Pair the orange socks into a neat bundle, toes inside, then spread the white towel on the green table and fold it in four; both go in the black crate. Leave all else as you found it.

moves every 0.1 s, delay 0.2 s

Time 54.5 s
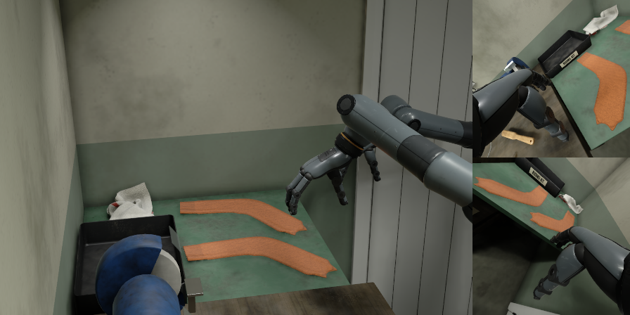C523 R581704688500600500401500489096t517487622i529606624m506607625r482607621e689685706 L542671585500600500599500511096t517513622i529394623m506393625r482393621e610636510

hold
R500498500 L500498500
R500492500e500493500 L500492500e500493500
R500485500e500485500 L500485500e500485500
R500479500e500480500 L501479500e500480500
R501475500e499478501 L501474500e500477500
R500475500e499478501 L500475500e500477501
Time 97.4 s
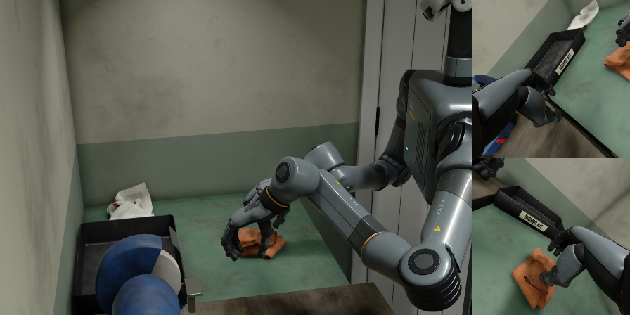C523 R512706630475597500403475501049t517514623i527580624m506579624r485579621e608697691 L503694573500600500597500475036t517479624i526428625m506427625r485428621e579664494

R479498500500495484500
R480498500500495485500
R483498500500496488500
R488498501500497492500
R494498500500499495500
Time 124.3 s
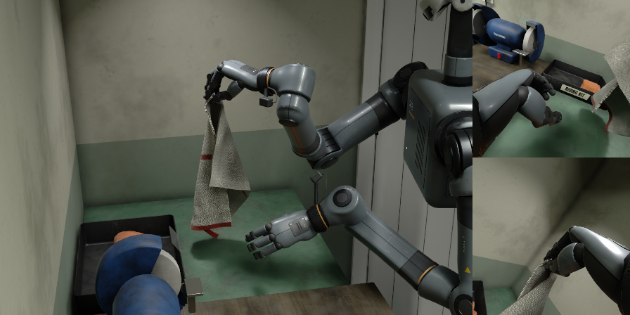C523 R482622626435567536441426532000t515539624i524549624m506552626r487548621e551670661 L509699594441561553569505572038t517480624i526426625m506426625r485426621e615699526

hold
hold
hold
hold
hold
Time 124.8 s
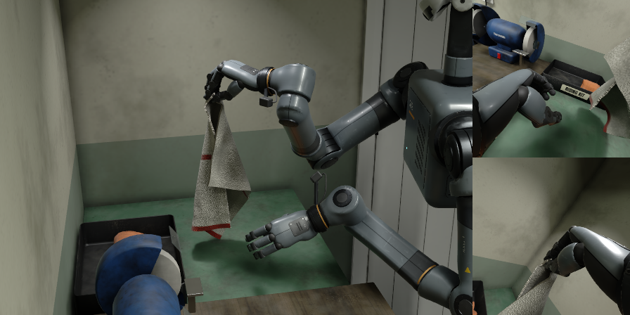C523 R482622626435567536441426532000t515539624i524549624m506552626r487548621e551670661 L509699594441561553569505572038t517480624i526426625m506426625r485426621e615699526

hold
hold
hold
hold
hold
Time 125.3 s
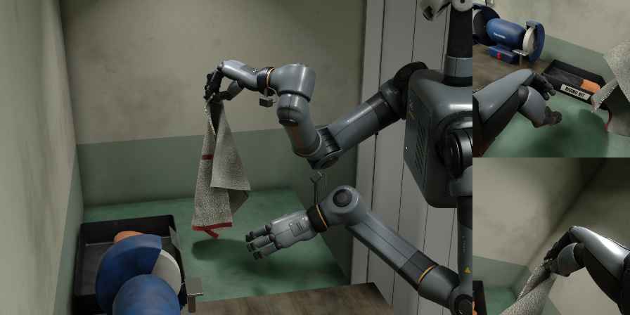C523 R482622626435567536441426532000t515539624i524549624m506552626r487548621e551670661 L509699594441561553569505572038t517480624i526426625m506426625r485426621e615699526

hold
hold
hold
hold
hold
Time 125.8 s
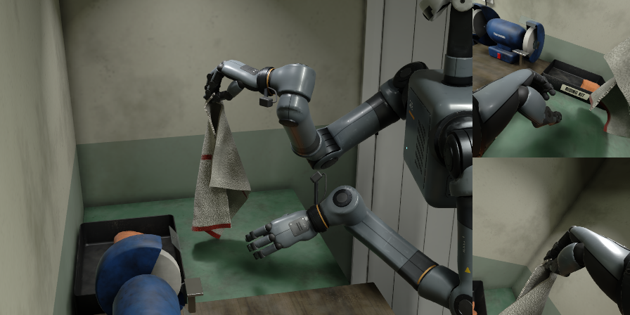C523 R482622626435567536441426532000t515539624i524549624m506552626r487548621e551670661 L509699594441561553569505572038t517480624i526426625m506426625r485426621e615699526

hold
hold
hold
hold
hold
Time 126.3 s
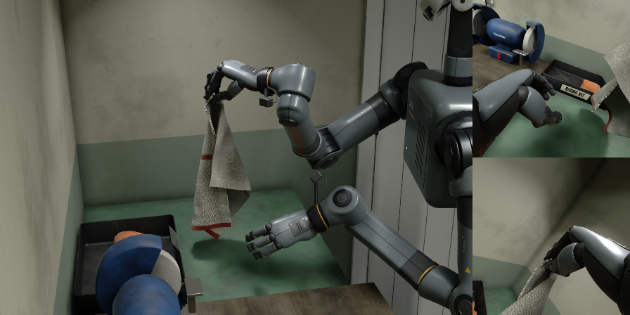C523 R482622626435567536441426532000t515539624i524549624m506552626r487548621e551670661 L509699594441561553569505572038t517480624i526426625m506426625r485426621e615699526

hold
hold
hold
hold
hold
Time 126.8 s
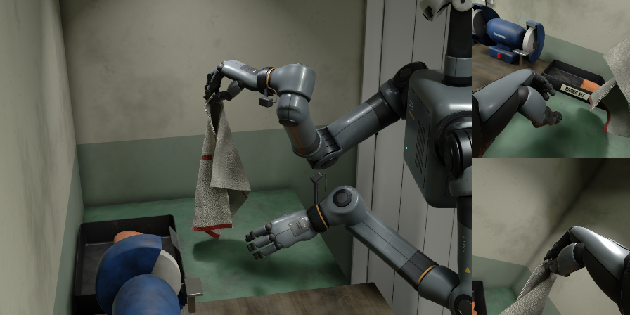C523 R482622626435567536441426532000t515539624i524549624m506552626r487548621e551670661 L509699594441561553569505572038t517480624i526426625m506426625r485426621e615699526

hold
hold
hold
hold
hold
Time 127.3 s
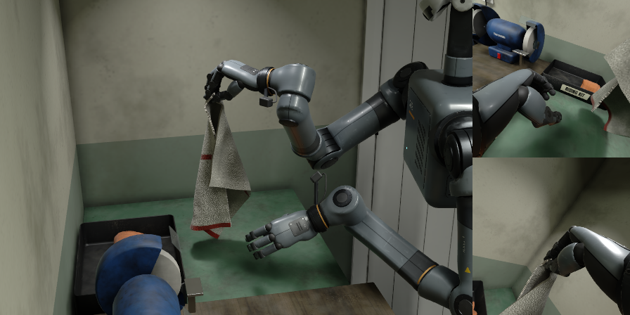C523 R482622626435567536441426532000t515539624i524549624m506552626r487548621e551670661 L509699594441561553569505572038t517480624i526426625m506426625r485426621e615699526

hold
L496501508501498500500
L490503516501494500500
L482504527502489500500e477510539
L477504536503487500500e464507543
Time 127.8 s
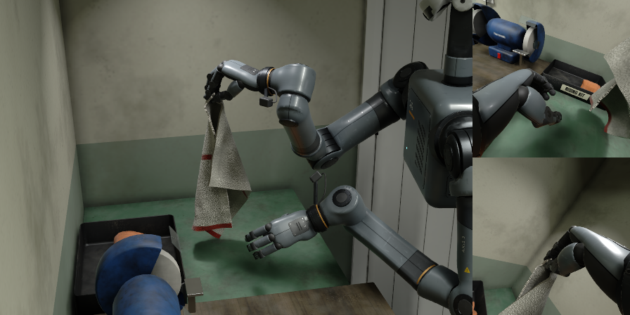C523 R482622626435567536441426532000t515539624i524549624m506552626r487548621e551670661 L509699595440560553569504573038t517480624i526426625m506426625r485426621e614699527

L475503536503488500500e455500534
L476502530502490500500e454494524
L479501520e461491513
L481499513500498500500e469491506
L482498510e477493507
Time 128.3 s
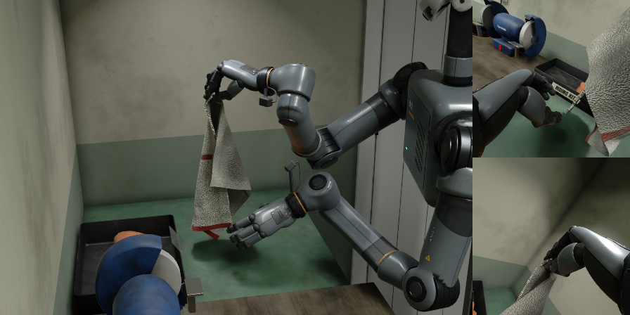C523 R482622627435567536441426532000t515539624i524549624m506552626r487548621e551670661 L496701611430558542552501585038t517480624i526426625m506426625r485426621e594701545

L483498511e484494509
L486498509
L491498505
L496499502
hold
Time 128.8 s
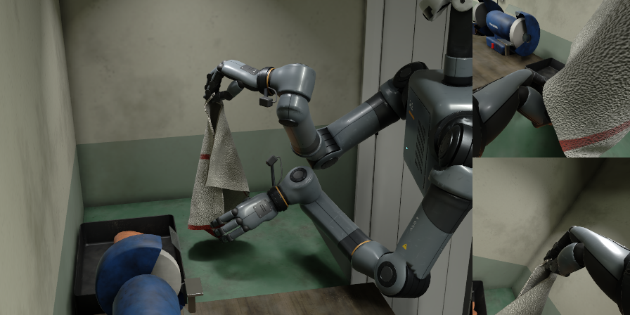C523 R482622627435567536441426532000t515539624i524549624m506552626r487548621e551670661 L486700617429558541550501586038t517480624i526426625m506426625r485426621e582697550

L501500500
hold
hold
hold
hold
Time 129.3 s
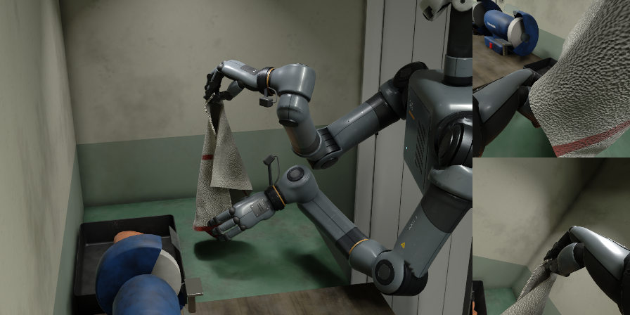C523 R482622626435567536441426532000t515539624i524549624m506552626r487548621e551670661 L485700618430558541550501586038t517480624i526426625m506426625r485426621e581697550

hold
hold
hold
hold
hold
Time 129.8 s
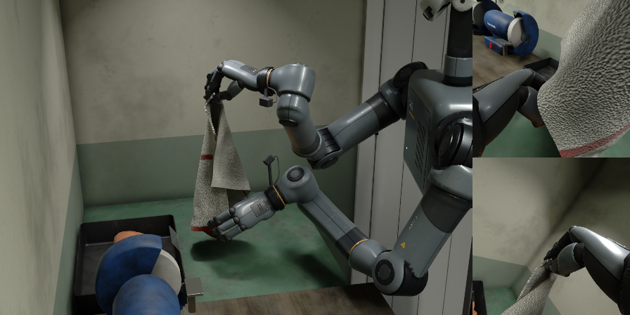C523 R482622626435567536441426532000t515539624i524549624m506552626r487548621e551670661 L485700618430558541551501586038t517480624i526426625m506426625r485426621e581697550

hold
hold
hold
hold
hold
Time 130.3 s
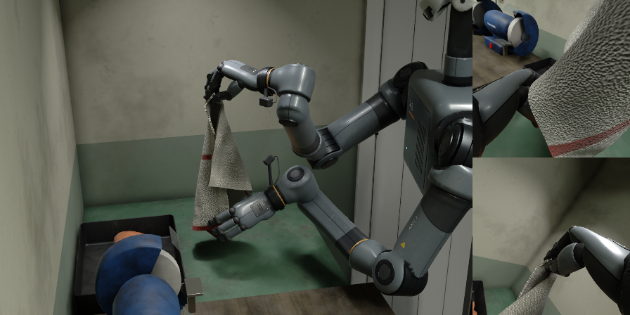C523 R482622626435567536441426532000t515539624i524549624m506552626r487548621e551670661 L485700618430558541551501586038t517480624i526426625m506426625r485426621e581697550

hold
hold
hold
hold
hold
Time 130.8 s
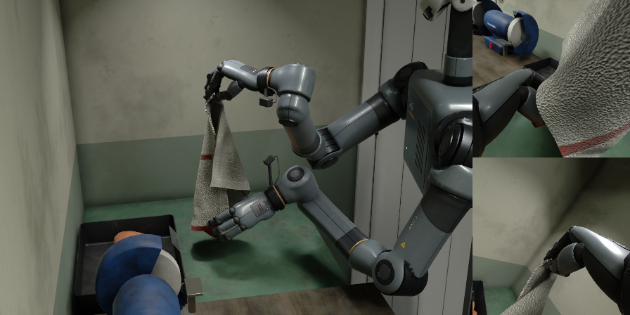C523 R482622626435567536441426532000t515539624i524549624m506552626r487548621e551670661 L485700618430558541551501586038t517480624i526426625m506426625r485426621e581697550

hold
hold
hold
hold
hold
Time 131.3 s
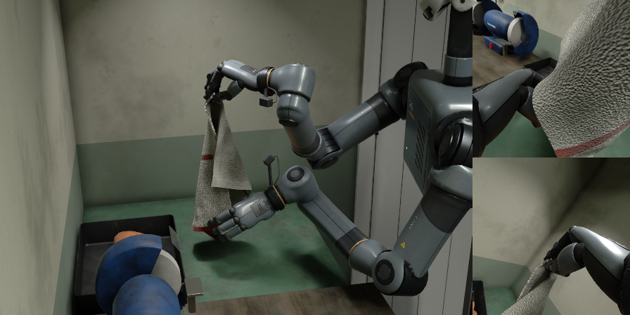C523 R482622626435567536441426532000t515539624i524549624m506552626r487548621e551670661 L485700618430558541551501586038t517480624i526426625m506426625r485426621e581697550

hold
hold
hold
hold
Lt500495500i500504500m500505500r500504500
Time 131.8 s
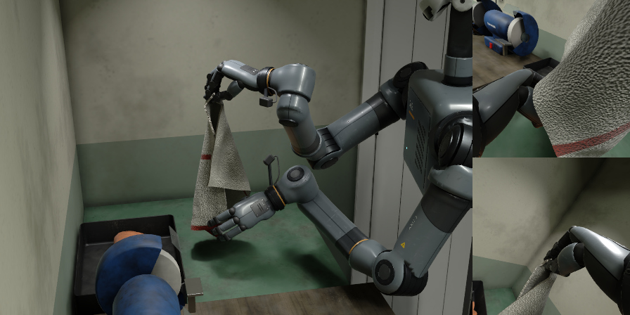C523 R482622626435567536441426532000t515539624i524549624m506552626r487548621e551670661 L485700618430558541551501586038t517480624i526426625m506426625r485426621e581697550

Lr500505500
Lt500495500i500504500m500505500
Lt500495500i500504500m500505500r500505500
Lt500496500i500504500m500505500r500505500
Lt500496500i500504500m500505500r500505500
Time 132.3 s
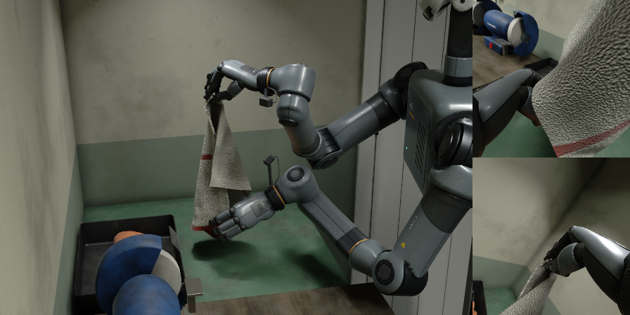C523 R482622626435567536441426532000t515539624i524549624m506552626r487548621e551670661 L485700618430558541551501586030t517476624i526429625m506431625r485430621e581697550

Lt500496500i500505500m500505500r500505500
Lt500496500i500504500m500505500r500505500
Lt500495500i500505500m500505500r500505500
Lt500495500i500505500m500505500r500505500
Lt500495500i500505500m500505500r500505500
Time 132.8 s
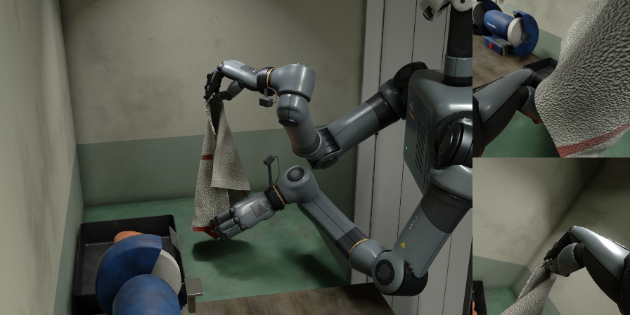C523 R482622626435567536441426532000t515539624i524549624m506552626r487548621e551670661 L485700618430558541551501586017t517470624i525436625m506438625r486437621e581697550

Lt500495500i500505500m500505500r500505500
Lt500495500i500505500m500505500r500505500
Lt500495500i500505500m500505500r500505500
Lt500495500i499505500m500506500r500505500
Lt500494500i499506500m500506500r500505500
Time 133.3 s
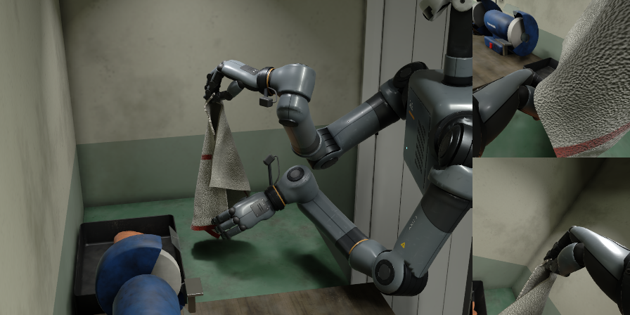C523 R482622626435567536441426532000t515539624i524549624m506552626r487548621e551670661 L485700618430558541551501586004t517464624i524442625m506445625r487444621e581697550

Li499507499m500506499r500505500
Lt500495498m500504498
Lt502481494i499511496m500508496
Lt504467486i498519492m500512494
Lt506455476i498525487m500516491
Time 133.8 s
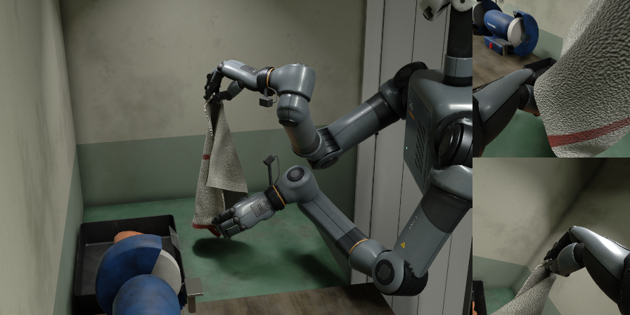C523 R482622626435567536441426532000t515539624i524549624m506552626r487548621e551670661 L485700618430558541551501586000t517464626i524446626m506448627r487452621e581697550

hold
hold
hold
Lt506458477m500514492
R500499501
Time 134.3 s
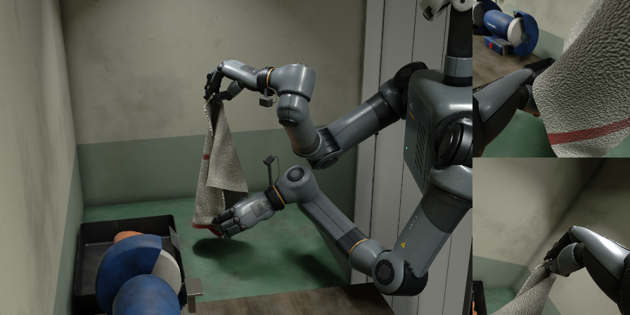C523 R482622626435567536441426532000t515539624i524549624m506552626r487548621e551670661 L485700618430558541550501586000t517461625i524446626m506450626r487452621e581697550

R499500504499499500500 L500497497498502500500e496499494
R498501508499497498500 L500494494496504500500e493497487
R496502515498494496500 L499490489493507500500e493496481
R495504521497492495500 L499487484490509499500e494495477
R494505525497491494500 L499483481488511499500
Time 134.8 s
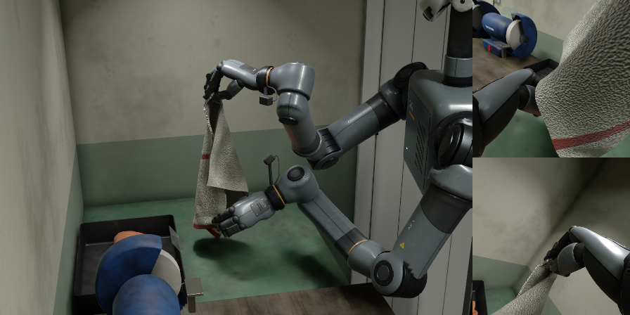C523 R481622628435568534440427532000t515539624i524549624m506552626r487548621e552671662 L485699617431559541553503585000t517461625i524446626m506450626r487452621e580696547

R493506528497490494500 L499480479487512499500
R493509528497489494500 L499477479487512499500
R493512528497490494500 L499475479487512499500
R493513528496490494500 L499473479487512499500e489486474
R493515527496490494500 L499472480487512499500e488484474
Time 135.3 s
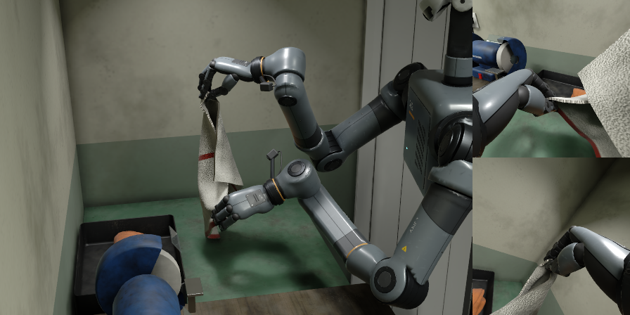C523 R477626641439577518427436523000t515539624i524548624m506552625r487548621e557676670 L485690606441570540569519570000t517460625i524446626m506450626r487452621e577693534

R493517525497490494500 L498470482487512499500e487482478
R494519523497490494500 L498467483487512499500e486480481
R494520522497490493500 L498466485486512499500e484479483
R494520520497490493500 L498467487486512499500e483478486
R494520517496489494500 L497468490487512499500e483477488
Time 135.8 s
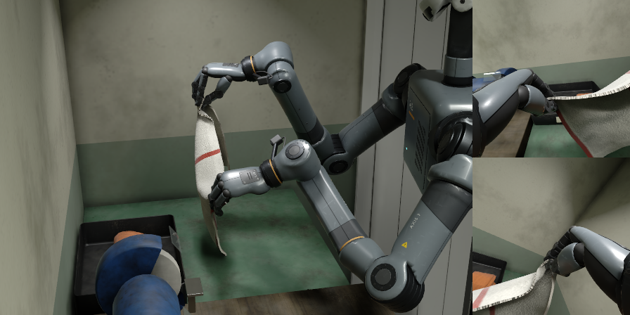C523 R473635654446584502416447512000t515539623i524548624m506552625r487548621e563681677 L485674596451581534583531546000t517460624i524446626m506450626r487452621e571684521

R494519515496489494500 L496468493487512499500e482476491
R495517512497490494500 L497470495488511499500e483476494
R496515510497491494500 L497473496489510499500
R497512508498493495500 L498479497491508499500
R498508505499496497500 L499486498494506499500
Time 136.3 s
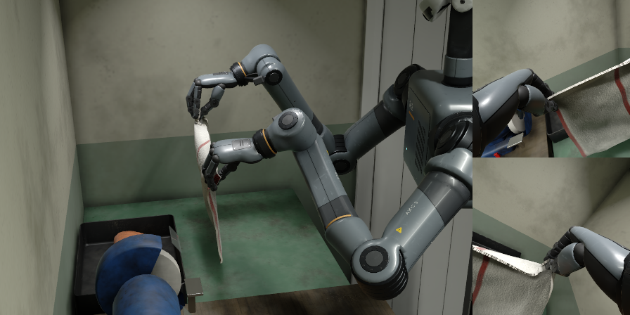C523 R470646663459590487409458497000t515539623i524548624m506552625r487548621e567683681 L484657590460589522591537517000t517460624i524446626m506450626r487452621e562671514

R499504502499498499500 L499492499497503500500
hold
R500500501 L500500499
hold
hold
